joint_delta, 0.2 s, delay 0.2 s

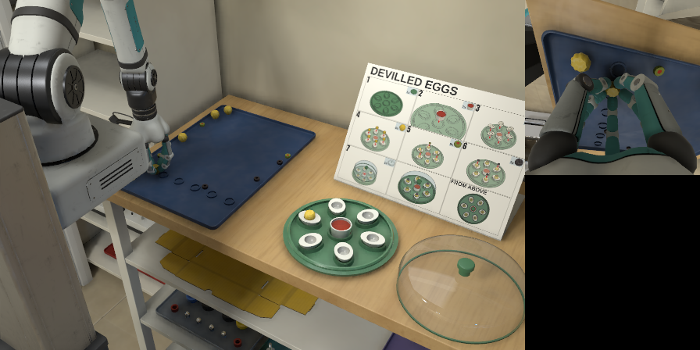R joints -26 50 118 0 12 68, 433 187 30, 0 0 -100, 75 -66 0, 21, tips 0 -17 147, 17 -6 147, 11 15 147, -11 15 147, -17 -5 147. Torso joints 863. Base. Camera -402 -757 867, 66 47 -58, 56 -83 -4

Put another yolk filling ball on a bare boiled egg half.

R500500500500500500483t500503498i495502497m497496497r503496497l505501497 B500500500
